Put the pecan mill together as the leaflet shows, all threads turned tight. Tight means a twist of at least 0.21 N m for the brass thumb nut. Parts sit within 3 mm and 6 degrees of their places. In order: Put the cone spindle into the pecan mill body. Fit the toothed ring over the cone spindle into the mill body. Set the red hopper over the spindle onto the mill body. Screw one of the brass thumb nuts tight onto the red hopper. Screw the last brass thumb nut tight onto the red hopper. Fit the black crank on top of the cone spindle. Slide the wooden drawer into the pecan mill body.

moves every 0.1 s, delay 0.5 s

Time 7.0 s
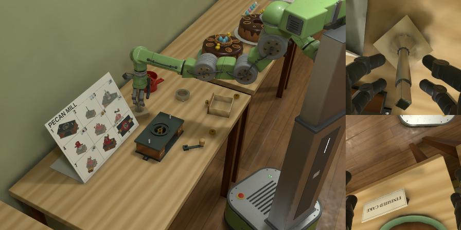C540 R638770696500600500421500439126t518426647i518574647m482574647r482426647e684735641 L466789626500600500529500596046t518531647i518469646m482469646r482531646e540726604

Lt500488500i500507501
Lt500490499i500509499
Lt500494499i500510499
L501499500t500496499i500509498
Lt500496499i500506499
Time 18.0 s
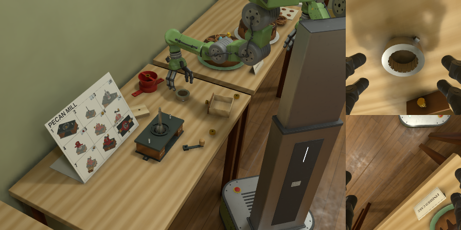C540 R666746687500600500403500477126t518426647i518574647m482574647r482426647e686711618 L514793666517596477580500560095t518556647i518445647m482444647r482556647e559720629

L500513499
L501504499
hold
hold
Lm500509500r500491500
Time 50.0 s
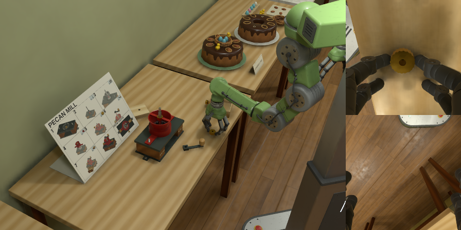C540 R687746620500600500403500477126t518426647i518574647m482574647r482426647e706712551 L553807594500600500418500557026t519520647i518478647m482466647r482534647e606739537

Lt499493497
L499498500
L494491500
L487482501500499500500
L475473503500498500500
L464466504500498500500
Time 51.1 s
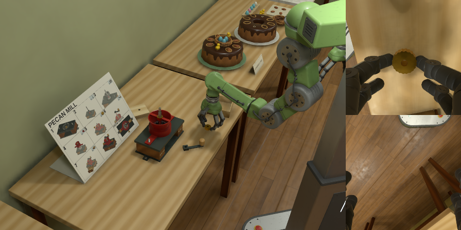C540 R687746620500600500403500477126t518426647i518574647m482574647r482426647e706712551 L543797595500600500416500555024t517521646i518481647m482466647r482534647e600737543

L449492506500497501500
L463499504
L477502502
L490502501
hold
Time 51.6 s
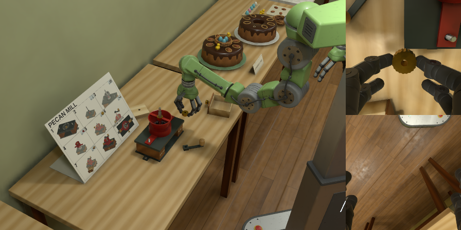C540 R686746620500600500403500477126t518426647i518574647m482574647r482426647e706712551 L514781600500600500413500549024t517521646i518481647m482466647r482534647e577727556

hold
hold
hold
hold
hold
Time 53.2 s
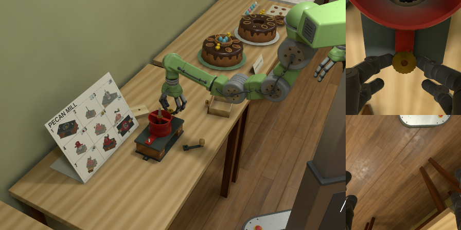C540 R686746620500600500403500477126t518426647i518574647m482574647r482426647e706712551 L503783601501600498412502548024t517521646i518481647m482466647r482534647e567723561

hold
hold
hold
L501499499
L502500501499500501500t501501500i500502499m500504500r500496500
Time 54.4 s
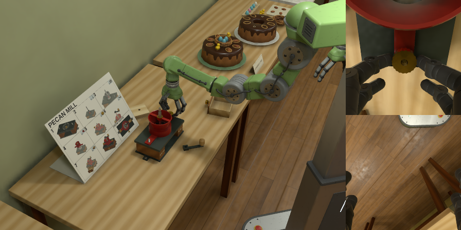C540 R686746620500600500403500477126t518426647i518574647m482574647r482426647e706712551 L504786603498600495412501548027t518522646i518479647m482471647r482529647e568724563

L486499474i500508498
L503498478i500514498m500501500
L520499482i500514498
L525500487i500504500
L520499496i500500501
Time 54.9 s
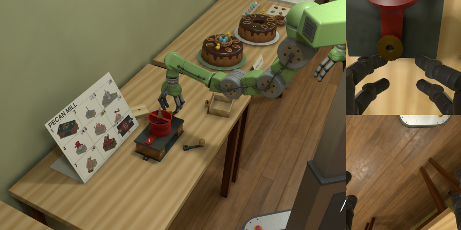C540 R687746621500600500403500477126t518426647i518574647m482574647r482426647e706712551 L500787605496600492412501547040t518522646i518466648m482475647r482524647e565722564

L512500508i500498501
L509500518r500494499
L515500523t499496499i500499500r500495499
L516501522t498491498r500499500
L500501520t498486497
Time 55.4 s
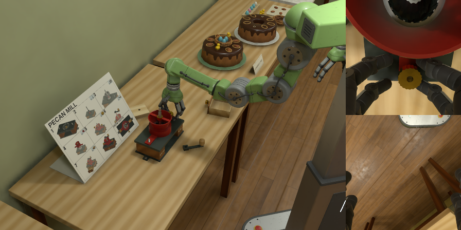C540 R686746620500600500403500477126t518426647i518574647m482574647r482426647e706712551 L504786595495600493412499548028t518523647i518479646m482477647r482528648e573727558

L483499516t499488497
L477497511t500498499
L482499502t501502501
L490499490t501503501
L494500480t500502501
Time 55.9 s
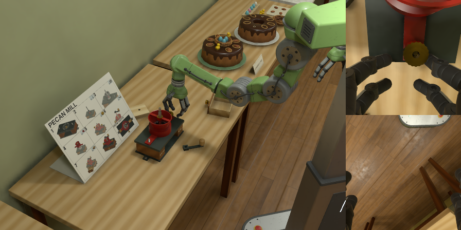C540 R686746620500600500403500477126t518426647i518574647m482574647r482426647e706712551 L508787604496600492412500548033t518526647i518477647m482477647r482522647e572725563

L488500473
L486499473t500501500i500509499
L502500478i500515498
L520501483i500513498
L525500487i500503499
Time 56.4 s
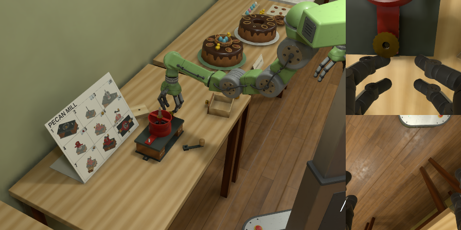C540 R687746620500600500403500478126t518426647i518574647m482574647r482426647e706712551 L501787608497600493412501548033t519522646i518473647m482477647r482523647e566722565

L520498496i500499500
L513499509r500496499
L510500518r500494498
L515500523t499496499i500499500r500495498
L516501522t498491498r500499499
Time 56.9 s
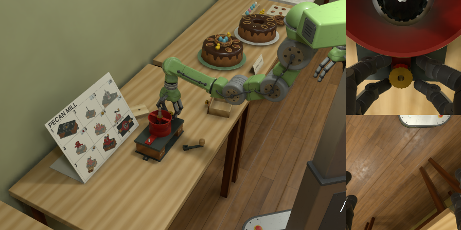C540 R686746620500600500403500477126t518426647i518574647m482574647r482426647e706712551 L502787596496600493412500548027t518523646i518480646m482477647r482524647e571726558

L500500520t498486497i500499500
L482499516t499487498r500501501
L477498511t500497500
L483500502t500502501
L491499490t500504501
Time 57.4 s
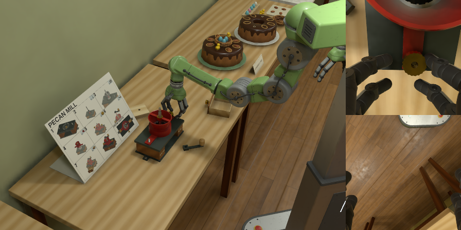C540 R686746620500600500403500477126t518426647i518574647m482574647r482426647e706712551 L507787602495600493412499548039t519533648i518478646m482477647r482522646e573726561

L494499480
L488499474
L486499474i500509499
L502500478i500515498
L520500482i500514498
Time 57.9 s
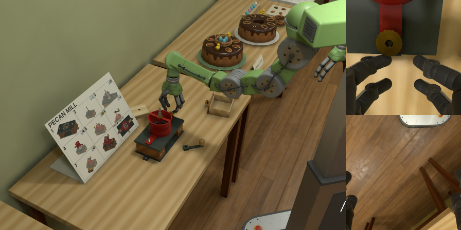C540 R687746620500600500403500477126t518426647i518574647m482574647r482426647e706712551 L501787608497600493412500548029t518521646i518476647m482477647r482523647e565721566

L525500487i500503500
L520499496i500499500
L513499509
L506500517i500498500r500494498
L499500519t499496499r500495499
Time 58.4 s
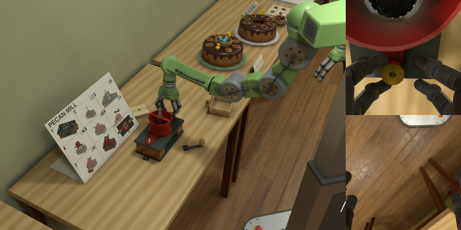C540 R686746620500600500403500477126t518426647i518574647m482574647r482426647e706712551 L500787597496600493412500548029t518523647i518477646m482477647r482523647e569725559

L496500514t498492498r500498500
L497499508t499492498r500500501
Lt499494498r500501500
Lt500499500
Lt500501500
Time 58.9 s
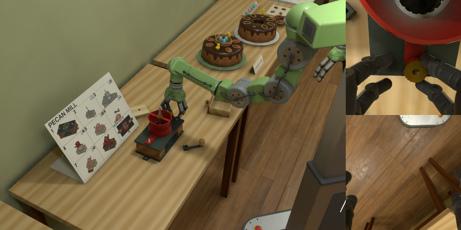C540 R686746620500600500403500477126t518426647i518574647m482574647r482426647e706712551 L505787599495600493412499547036t519530648i518478646m482477647r482523647e571726561

hold
Lt501501500
L501499499
L501499499
hold
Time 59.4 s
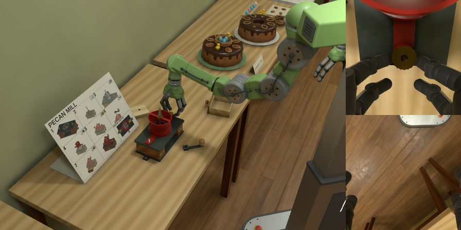C540 R687746620500600500403500477126t518426647i518574647m482574647r482426647e706712551 L504787602496600493412500548028t518522646i518478646m482477647r482523647e569725562

hold
hold
L502499504
L501499509
L495499514
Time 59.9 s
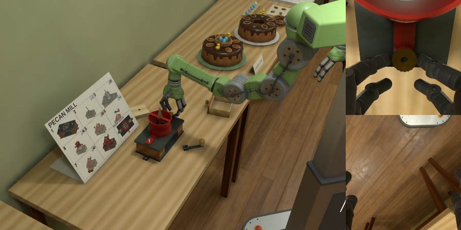C540 R686746620500600500403500477126t518426647i518574647m482574647r482426647e706712551 L503787602496600493412500548029t519523646i518478646m482477647r482523647e569725562

L488498514
L489498501
L492498486i500506499
L488499477i500509498
L484499475i500513498
L499499478i500518497
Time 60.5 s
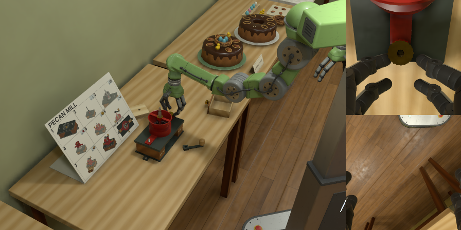C540 R687746620500600500403500477126t518426647i518574647m482574647r482426647e706712551 L502787606496600492412500548033t519523646i518474647m482477647r482523647e566722566

L518499482i500517497
L524500485i500507499
L520499493i500498501
L514499506i500495501
L510500516i500495501r500493499
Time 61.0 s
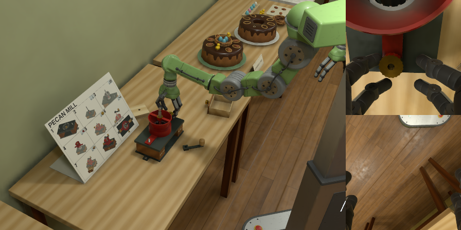C540 R687746620500600500403500477126t518426647i518574647m482574647r482426647e706712551 L497787599496600493412500547035t519523646i518472647m482477647r482523647e566723562

L513500521t499498500r500493499
L517501522t498493499i500498500r500498500
L504501521t498488498
L485500517t498487497r500501500
L477498512t499495499
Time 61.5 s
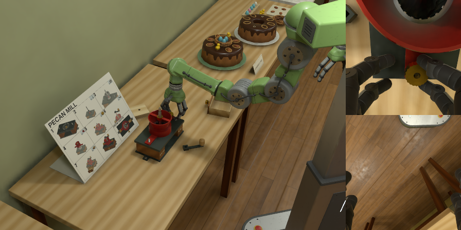C540 R686746620500600500403500477126t518426647i518574647m482574647r482426647e706712551 L505786596495600492412499548031t520527647i518480646m482477647r482526647e572727559

L482499504t500501500
L490499492
L493499481
L488499475i500505500
L484498475i500511499
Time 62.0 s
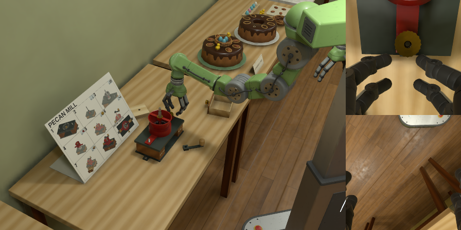C540 R687746620500600500403500477126t518426647i518574647m482574647r482426647e706712551 L504787607496600492412500548027t518520646i518477646m482477647r482523647e567722566

L499499478i500516498
L518500482t500501500i500515497
L525501485i500506498
L521499493i500499500
L514499506i500496501
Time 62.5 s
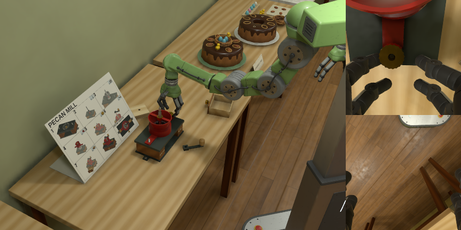C540 R687746620500600500403500477126t518426647i518574647m482574647r482426647e706712551 L499787602496600492412500547041t518522646i518466648m482477647r482523647e564722563

L510500516r500493499
L513500522r500493499
L517501523t499493499r500498500
L504501521t499487498
L485499517t499487498
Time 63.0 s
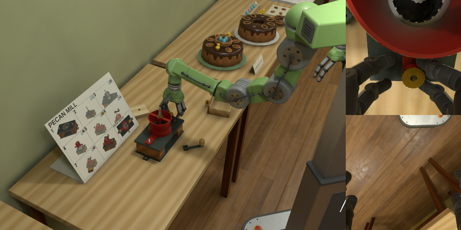C540 R686746620500600500403500477126t518426647i518574647m482574647r482426647e706712551 L504787595495600493412499548028t518524647i518480646m482477647r482529648e572727558

L477497512t500495499
L482499504t500501500
L490500492t500503501
L493499481
L489499474
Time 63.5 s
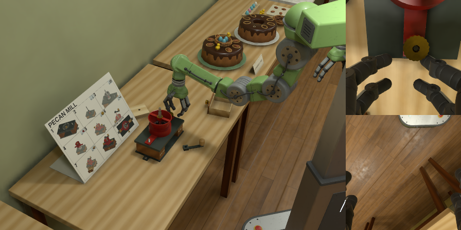C540 R687746620500600500403500477126t518426647i518574647m482574647r482426647e706712551 L506787606496600492412500548029t518522647i518478647m482477647r482522647e569724564

L484499474i500510498
L499499478i500515497
L518500482i500514497
L524500486i500505499
L521499494i500499501
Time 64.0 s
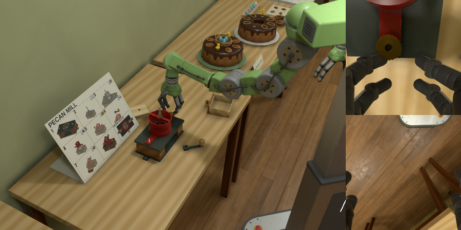C540 R687746620500600500403500478126t518426647i518574647m482574647r482426647e706712551 L500787605497600492412501547040t518522647i518466648m482477647r482522647e565722564

L514499506i500497501
L508500515i500497501r500493498
L500500518t500498499r500493498
L496500516t499494498r500498499
L497500509t499493498
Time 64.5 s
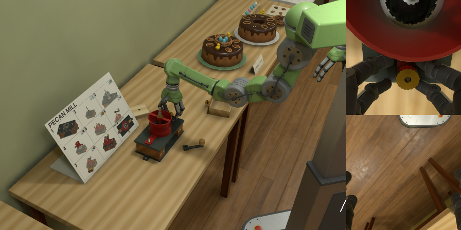C540 R686746620500600500403500477126t518426647i518574647m482574647r482426647e706712551 L503787595495600493412499548026t518523647i518481646m482476647r482528648e572727558

Lr500501501
Lt500499500
Lt500501500r500501500
hold
hold
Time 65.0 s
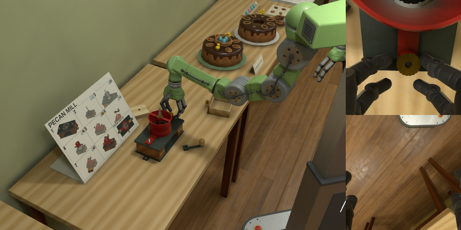C540 R686746620500600500403500477126t518426647i518574647m482574647r482426647e706712551 L503787601496600492412500548030t519524647i518478647m482476647r482522646e569725562

L501499504
L501499510
L495499515
L488498514
L489498500i500502499
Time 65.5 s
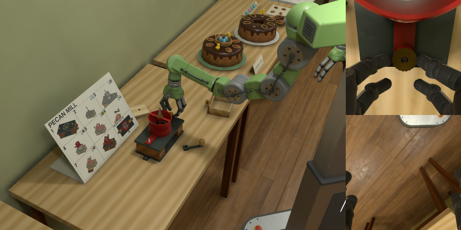C540 R687746620500600500403500477126t518426647i518574647m482574647r482426647e706712551 L503787602496600493412500548030t518523646i518477647m482476647r482523646e569725562

L492498485i500506498
L488499476i500510497
L484498476i500514497
L499499479i500518497
L518499482i500516497
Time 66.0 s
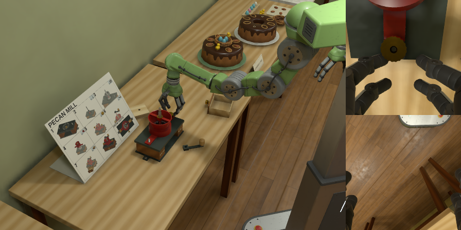C540 R687746620500600500403500477126t518426647i518574647m482574647r482426647e706712551 L501787607496600492412501548037t518523646i518470648m482476647r482523646e565722566

L524500485i500507499
L520499492i500498501
L514499505i500495502
L510500516i500495501r500493499
L513500522r500493499
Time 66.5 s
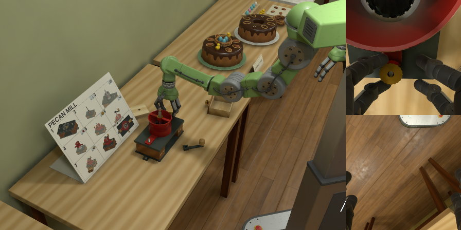C540 R686746620500600500403500477126t518426647i518574647m482574647r482426647e706712551 L499787598496600493412500548028t518523646i518479646m482476647r482523646e568725560

L517501523t498494499i500498500r500497500
L504501521t498489498r500499500
L485499517t499487498r500501500
L477497510t500495499
L481499501t501500500
